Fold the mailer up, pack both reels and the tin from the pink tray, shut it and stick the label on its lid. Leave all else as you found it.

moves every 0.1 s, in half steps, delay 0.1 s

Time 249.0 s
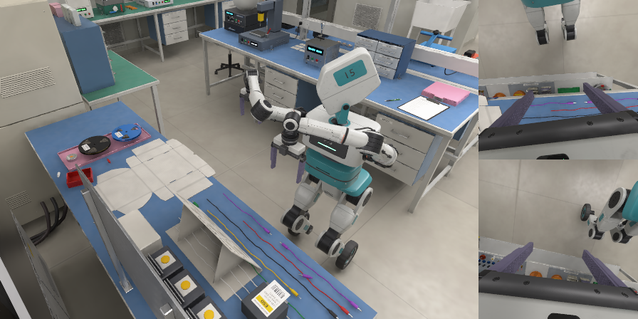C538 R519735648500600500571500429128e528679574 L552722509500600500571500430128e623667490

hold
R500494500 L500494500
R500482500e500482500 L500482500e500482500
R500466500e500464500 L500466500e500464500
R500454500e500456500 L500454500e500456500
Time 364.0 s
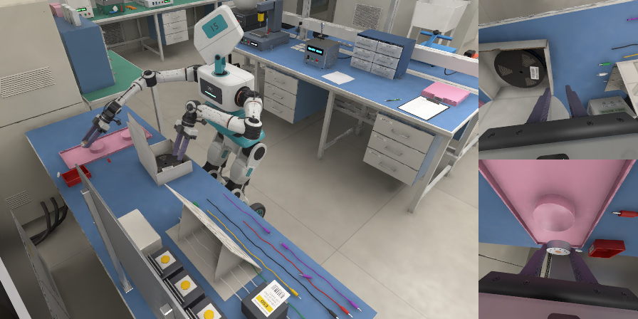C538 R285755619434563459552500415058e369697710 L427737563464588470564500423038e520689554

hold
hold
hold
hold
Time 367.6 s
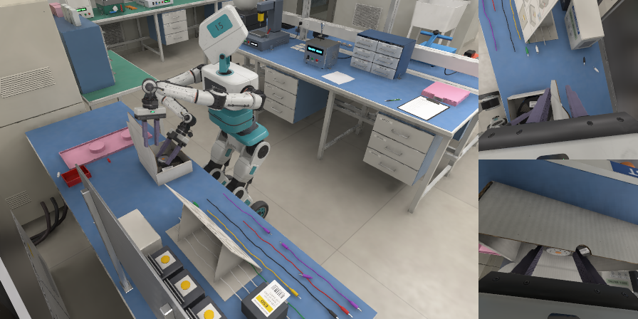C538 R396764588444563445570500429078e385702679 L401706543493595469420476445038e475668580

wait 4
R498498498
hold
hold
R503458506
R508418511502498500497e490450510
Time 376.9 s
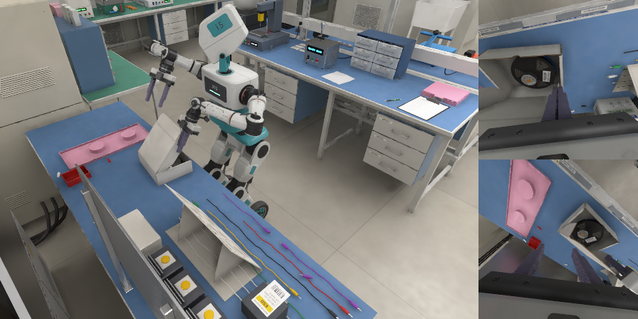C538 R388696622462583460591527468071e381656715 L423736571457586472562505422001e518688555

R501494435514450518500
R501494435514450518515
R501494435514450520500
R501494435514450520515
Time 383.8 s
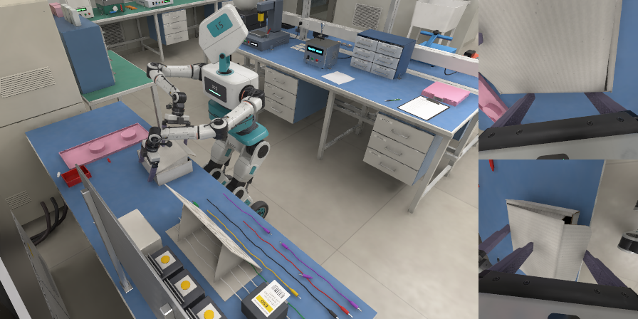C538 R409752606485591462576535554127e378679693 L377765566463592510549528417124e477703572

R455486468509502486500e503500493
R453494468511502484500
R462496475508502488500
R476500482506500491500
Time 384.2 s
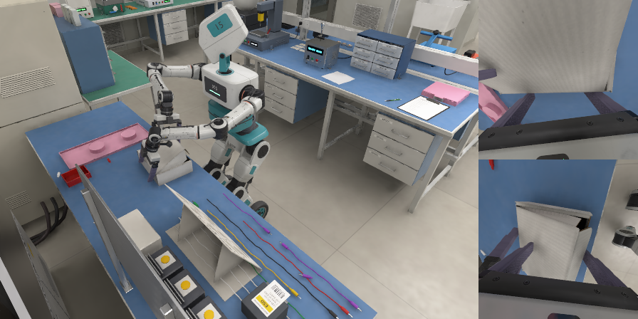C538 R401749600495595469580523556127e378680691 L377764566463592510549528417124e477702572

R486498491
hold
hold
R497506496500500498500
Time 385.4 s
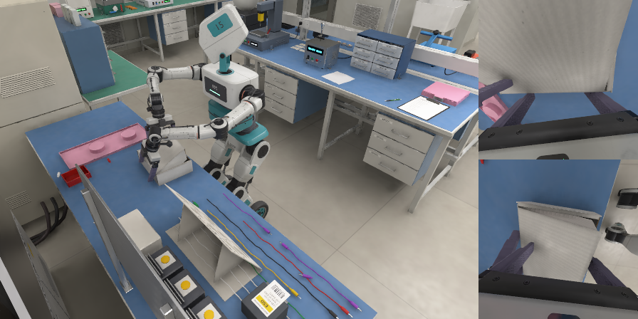C538 R399751598505597476581510558127e379684688 L377764566463592510549529418124e477703572

R524482518492500512500
R540480529486500521500
R554496538484500522500e496468523
R545532532e498494509
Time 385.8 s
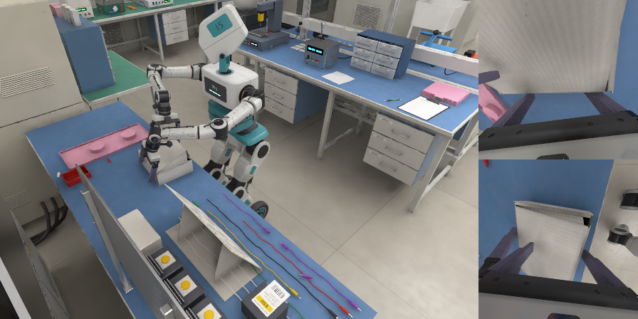C538 R404748602495595469579522557126e378680692 L378765567463592510549529417124e477703572

R522560516502500498500e497520496
R507560507
R503560506
R503550506
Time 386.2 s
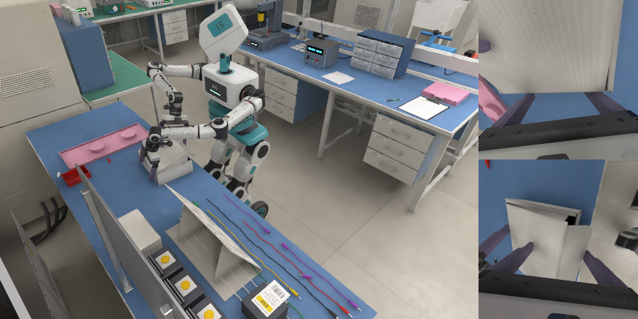C538 R410754606487592462577534554128e378679693 L378764567463592510549528417124e477703572

R503542506
hold
hold
R501526504511500486500
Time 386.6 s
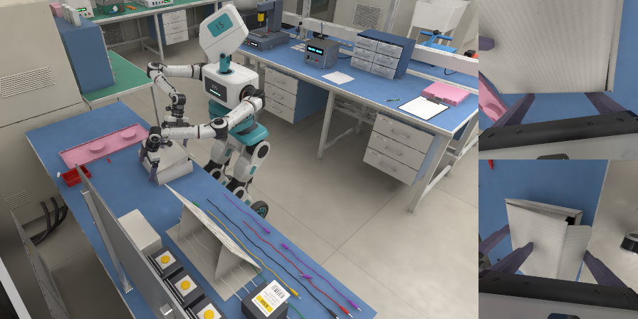C538 R410756606483590460576538553128e378680693 L378764567463592509549528417124e477703572

R501514504507500495500
R498500502502500500500
R496488501498500502500
R489480496
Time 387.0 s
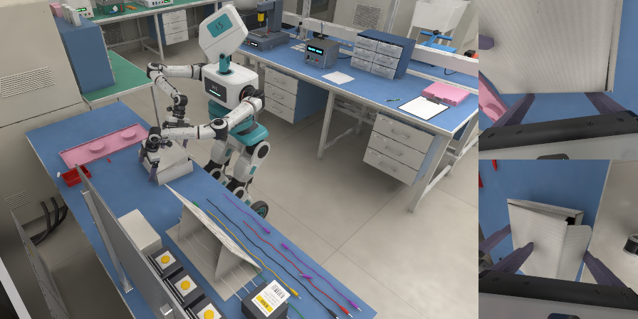C538 R409756606480588458574542553126e378679692 L378765567463592510549529417124e477703572

R484476489507498493500
R476476482511500486500
R469478480513500483500
R467484476513500481500
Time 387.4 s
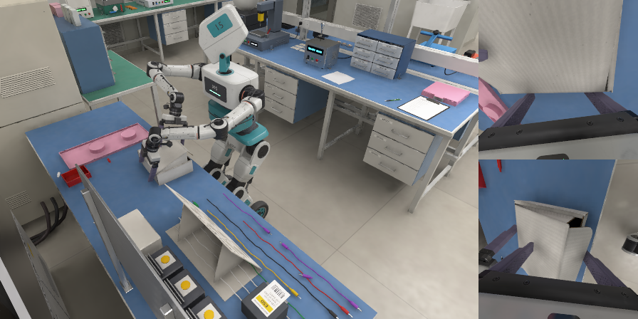C538 R405751603485591462576535554126e378678693 L378765567463592510549529417124e477703572

R462492473512500479500
R460500471514500479500
R462506473513500481500
R478508484509500486500e509514476
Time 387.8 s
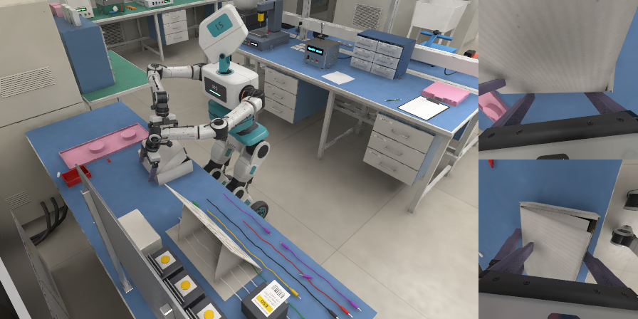C538 R397749598501596473580516558126e380683688 L378765567463592510549529417124e477703572

R493508495508502488500e507506484
R500512500508502490500
R502520502508500490500
R505522505506500491500
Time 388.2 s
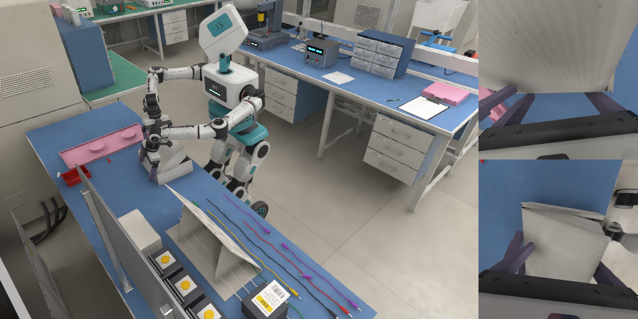C538 R396749596508597478581506558126e381684685 L378765567463592510549528417124e477702572

R507522507
R507522507507500493500
R510520508
R512518510504500497500
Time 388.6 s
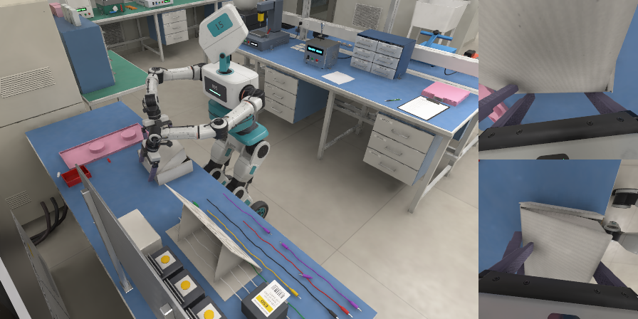C538 R396750596509597478581505558127e381684685 L378765567463592510549528417124e477703572

R517516513500500500500
R514512511502500498500
hold
hold
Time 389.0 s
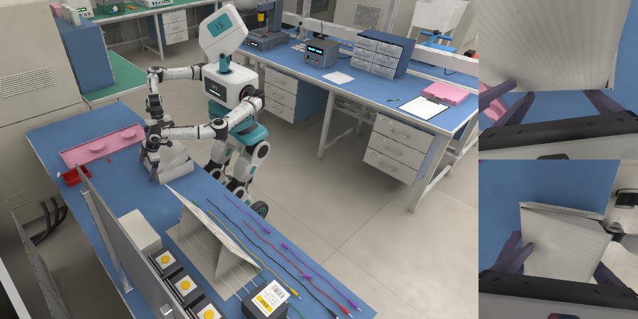C538 R398751598506597476581509558127e380684687 L378765567463592510548529417124e477703572

R507502507498500502500
R508496509496500509500
R505496505500500502500
R502502500505502493500
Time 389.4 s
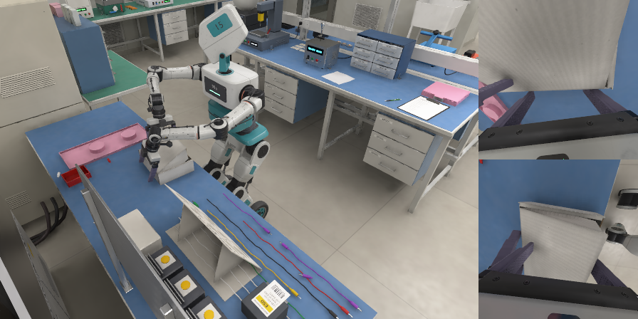C538 R399750599502597474580514558126e379682689 L378765567463592510548529417124e477703572

R502508500508500488500
R502512502508500488500
R505514503502500498500
R507512507497500505500
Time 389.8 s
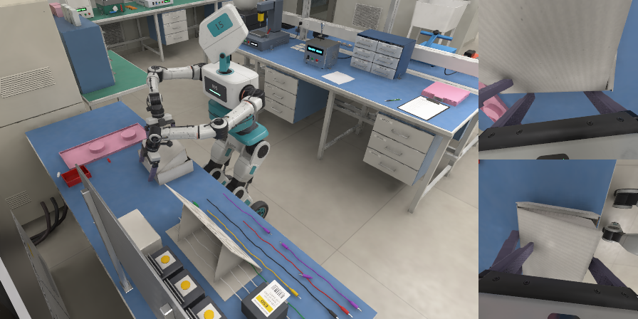C538 R399750598507597477581508558126e380683688 L378765567463592510548528417124e477702572

R510510508e497496507
R510510508e500498500
Re500502500
hold
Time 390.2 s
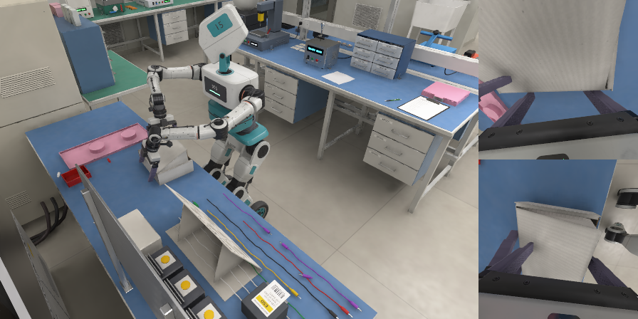C538 R400751599503597475581512557127e379682689 L378765567463592510548529417124e477703572

hold
hold
R505510503505500495500
R505512503
R503516504505500493500
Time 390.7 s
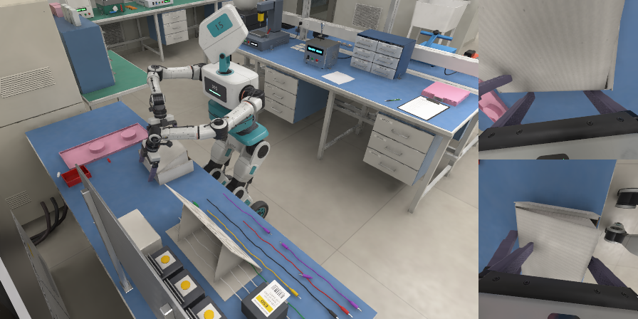C538 R400751599504597475581512557127e379682689 L378765567463592510548529417124e477703572

R503516504505500493500
R505516505506500491500
R508514509508500490500
hold
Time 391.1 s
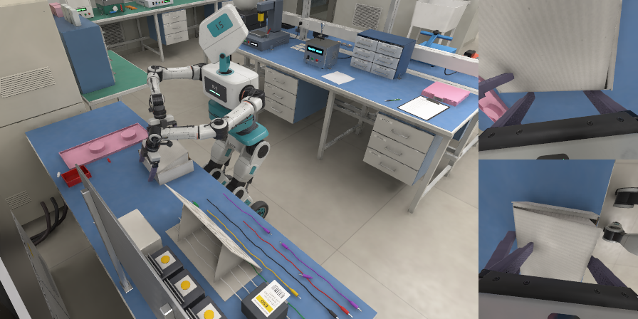C538 R400752600506597476582509557127e379683689 L378765567463592510548529417124e477703572

R507514507
hold
hold
hold
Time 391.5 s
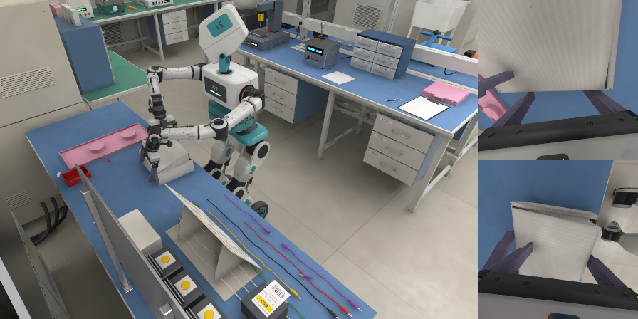C538 R401752600507597477581508557127e379683689 L378765567463592510548529417124e477703572

R507500507502500500500
R513492512497500505500
R524488518495500507500
R531488522493500507500
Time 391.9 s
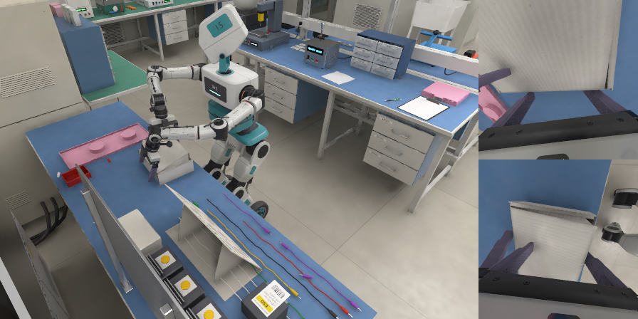C538 R402751601504597475581511557126e379682690 L378765567463592510548529417124e477703572

R533494522492500510500
R526500517491500514500e500474512
R522502516491500514500e503478506
R521506514492500512500e501488504
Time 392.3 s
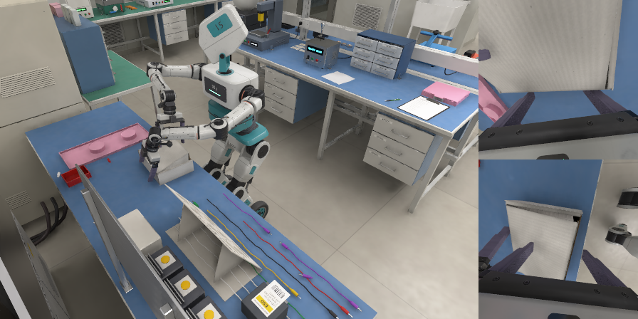C538 R409750606494595468579524556126e378677694 L378765567463592510548529417124e477703572

R514526509
R507544505502498498500
R503548504
R500538500504500497500
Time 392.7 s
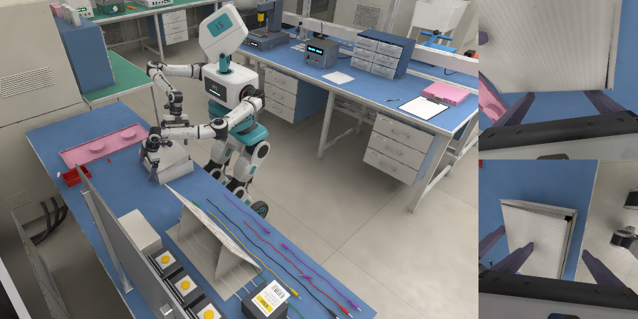C538 R412755608491594466579528555126e378679693 L378765567463592510548529417124e477703572

R500524500
hold
hold
R494466509499502496495 L505456495
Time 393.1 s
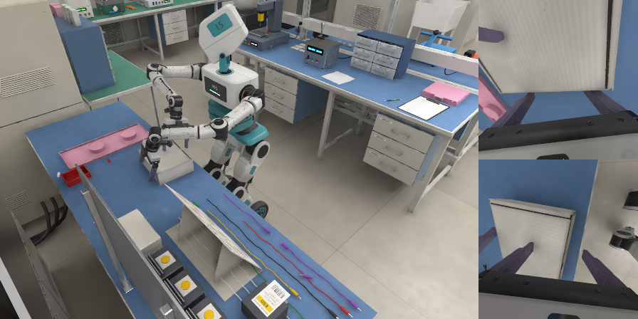C538 R412759608492594467579527556126e378681692 L378765567463592510548528417124e477703572

R485430519497506494479 L512414489500500500497
R463430532490514492500e481472571 L530402486494502499500
R441456544487520488472 L551418482489506498500
R422472550485524485500 L575442467481512498500e569462458
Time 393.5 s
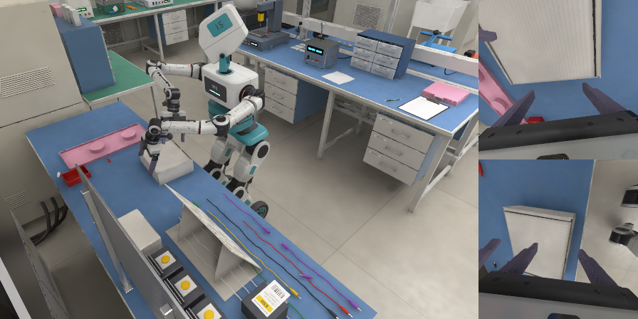C538 R407749612493593463583526550105e375677701 L381750565463592508548527416124e480696569

R415480553482528483479 L595464455471518496500e587470454
R413484556482528483500 L608476448464522495484e602476458
R411484556482528483479 L614480445462522495475
R409484557482528483500 L617482444462522495500
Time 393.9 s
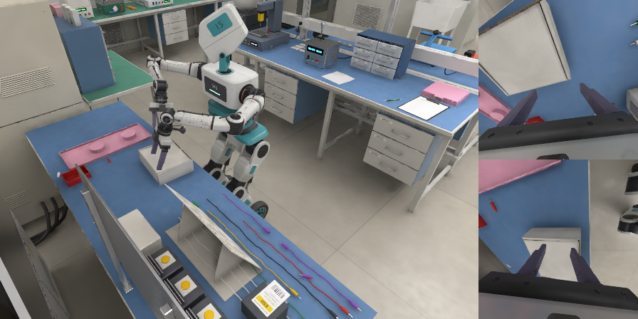C538 R387743625496587451595519526053e371683734 L404740554465593490536504407096e505688557

R409482557481528485479 L615480445462522495491
R409484557481528485500e526518593 L613480443462522493500
R407484557483528485478 L613480443462522493491
R407482557483530485500 L615480443462522495500e620504509
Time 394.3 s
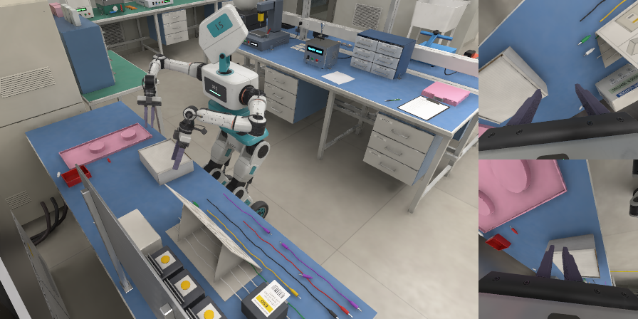C538 R367739638494580440600509503011e377688755 L429735542464588469520475405078e530688555

R415484553483528485500 L613478443460522496491e626506520
R447490533490516492500 L612478445460522494500e629514532
R482498510 L612478445462522493491
R500500498500500500500 L612478445462522495500
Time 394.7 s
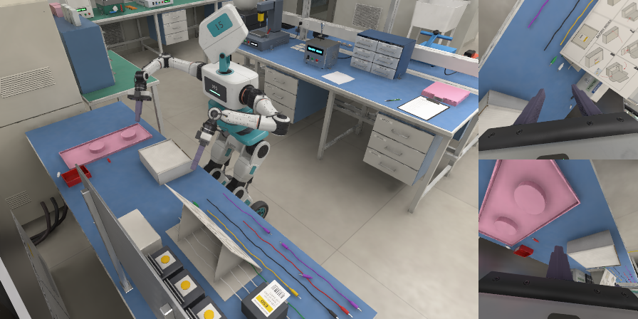C538 R352737647491574434599500487000e380690763 L454730530459577451503447415060e559691562

L612476445462522495491
L610474448460522496500
R500500500 L608474448463520497491e604530604
L601478454465520497500e586530603
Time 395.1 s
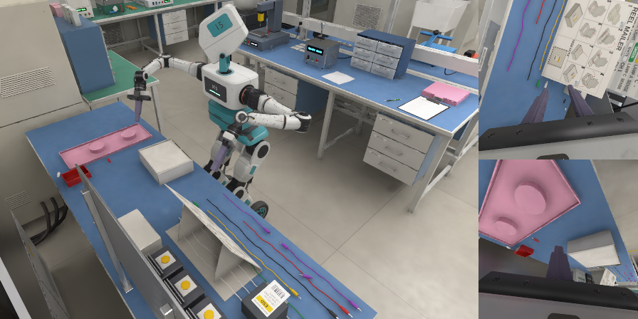C538 R352737647492574433599500487000e380690763 L478725518452562438488425435042e585698582

L586480461469518496500e563522592
Re500498500 L560486472479512496500
L533492483487506498500
L515498493
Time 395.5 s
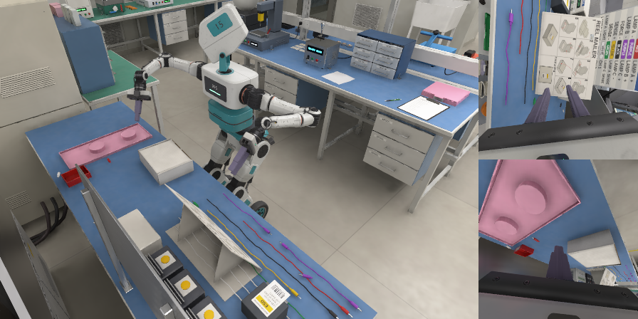C538 R352737647492574433599500487000e380691763 L494721511446550433480414453042e594702596

hold
hold
hold
hold
B500500497
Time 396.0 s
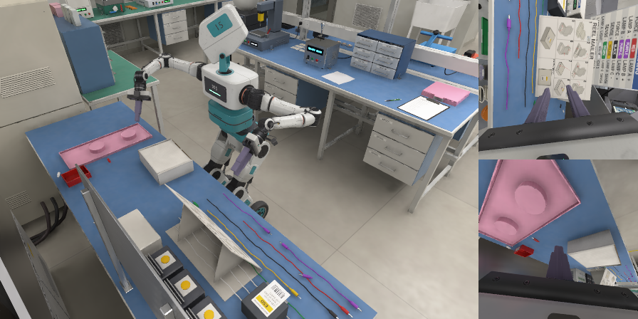C538 R352737647491574433599500487000e380690763 L495720511445549432480413454042e594702597

B500500491
B500500484
B499500477
L498500500 B498500470
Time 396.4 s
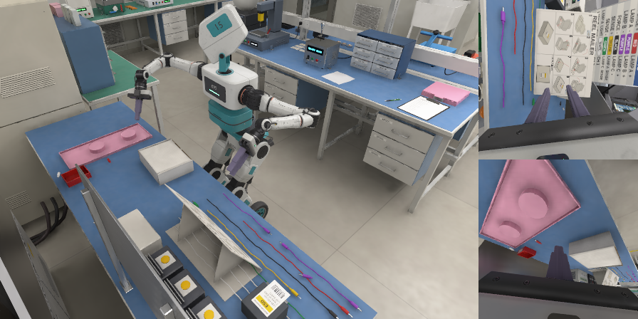C538 R351737652489574434599500484000e382690766 L489720511443549434478414455042e592702594

R500500502 B498500464
L498500500 B498500459
B498500453
R498500500500502500500 B497500448
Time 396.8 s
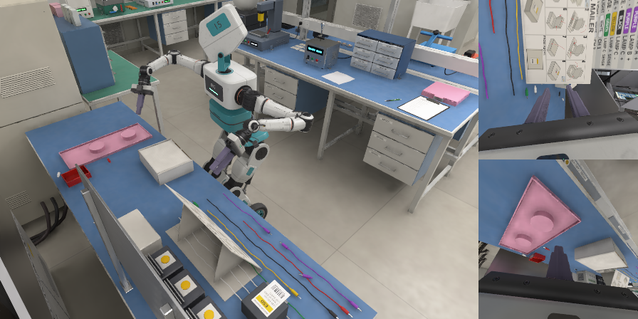C538 R348737672480574436596500471000e396690782 L466720514435549442472414458042e578702582

R498500502 L500500500 B497500443
B497500438
B496500433
B496501430
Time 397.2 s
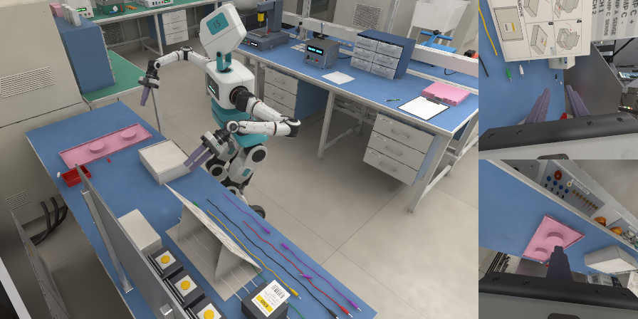C538 R349737698470574440589500455000e411690796 L439721522426549454466414463042e564702572

L500498502 B496501427
B496500423
L498500500 B496500421
R500500502 B496500419
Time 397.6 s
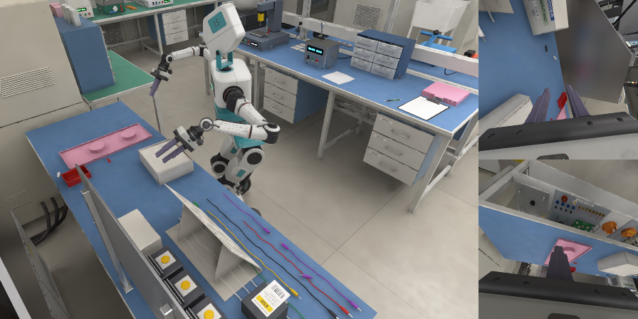C538 R357737732457574449576500435000e440690813 L405720540418549472458414472042e538702560

B496500418
B496501417
B496501417
B495500417
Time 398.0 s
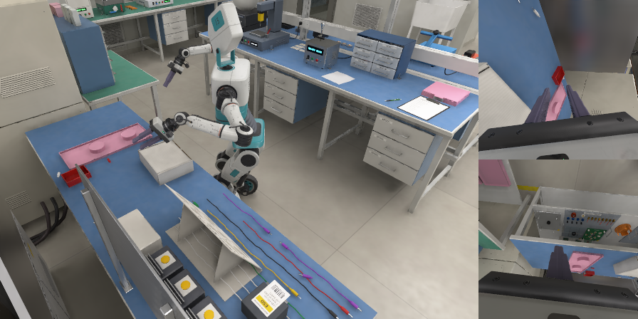C538 R375737766445574461558500418000e475691824 L372720569413549493452414484042e506702555

B495500418
B496500420
B496500421
B496500423
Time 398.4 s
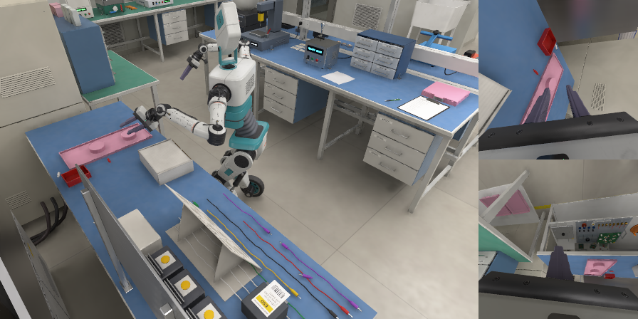C538 R400736795437574476536500407000e512691826 L349720604414549515450414496042e475702557

B496501427
B497501430
B497500434
B497500438
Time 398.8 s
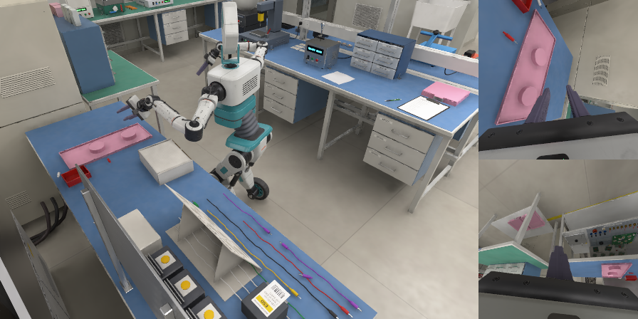C538 R428736814433574491514500401000e545691819 L335721640420549534450414507042e447702566

R500500500 L502498500 B497500443
B497500448
L500500498 B497500453
B498500459
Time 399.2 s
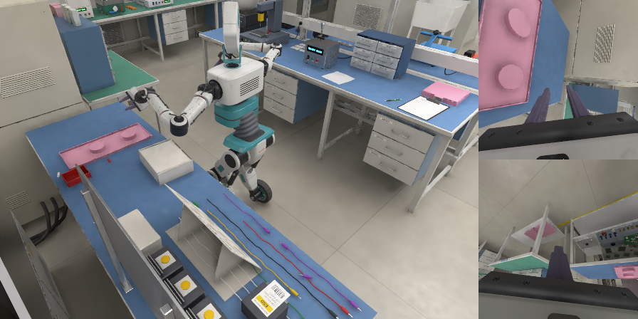C538 R455737825433574503495500400000e573691807 L331720672428549548453414517042e424702580

L500500498 B498500465
R498500498 B498500471
R498500498 B499500477
L502500498 B500500484
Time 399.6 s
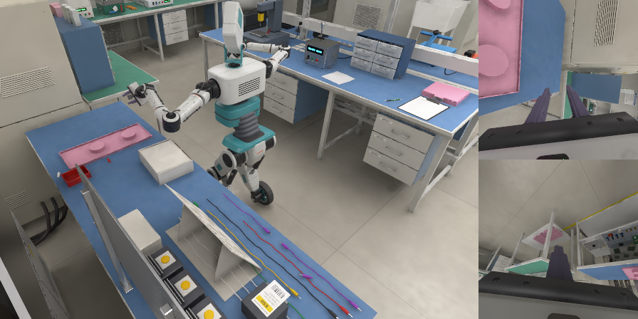C538 R467736829433574509486500401000e583690801 L331720686432549554454414521042e417702586

L500502498 B500500491
R498500500500498500500 L500500498 B499500498
B494500505
B486500512
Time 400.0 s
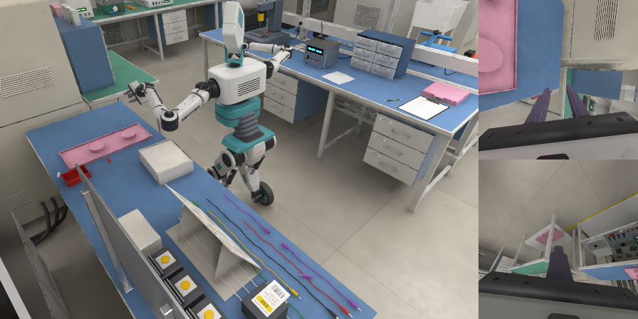C538 R470737829434574510486500401000e586690798 L331721688433549555454414521042e416702588

B477500520
B469499527
R500500498 L501500496 B462499534
R500500498 B455498540
